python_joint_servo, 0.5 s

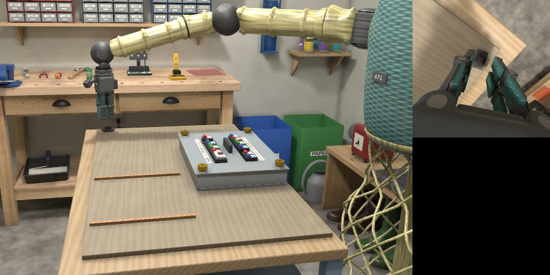R joints 94 48 61 46 -69 -73 -17, 899 -672 85, 0 1 -100, 19 -98 -1, 32. Torso joints 744. Base. Camera 1054 1020 528, -30 -90 -31, -95 31 2
arm.servo_j([1.644, 0.842, 1.056, 0.800, -1.199, -1.282, -0.305])
arm.gripper.move(0.032)
torso.move(0.744)
base.move(0.000, 0.000, 0.000)

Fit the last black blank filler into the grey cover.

arm.servo_j([1.632, 0.840, 1.043, 0.809, -1.201, -1.256, -0.278])
arm.gripper.move(0.031)
